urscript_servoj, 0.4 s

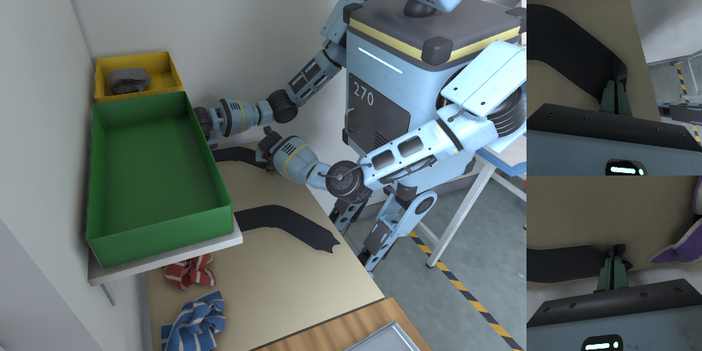R joints 43 16 -11 67 0 -98 92, 518 -395 797, 0 -33 -94, 100 -1 0, 3. L joints 55 -14 -83 63 68 -59 132, 279 -254 798, -25 -52 -81, -90 43 1, 3. Torso joints 502. Base. Camera 669 622 1553, -29 -71 -65, -93 36 1
servoj([0.7457, 0.2731, -0.1856, 1.1743, -0.0059, -1.7053, 1.6001]) # right
rq_move(247) # right
servoj([0.9593, -0.2401, -1.4478, 1.0936, 1.1821, -1.0231, 2.3104]) # left
rq_move(247) # left
set_torso([0.502])
set_base([0.000, 0.000, 0.0000])

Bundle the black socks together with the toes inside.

servoj([0.7432, 0.2696, -0.1857, 1.1994, -0.0072, -1.7321, 1.6021]) # right
rq_move(253) # right
servoj([0.9603, -0.2087, -1.4489, 1.1456, 1.1701, -1.0359, 2.3362]) # left
rq_move(255) # left
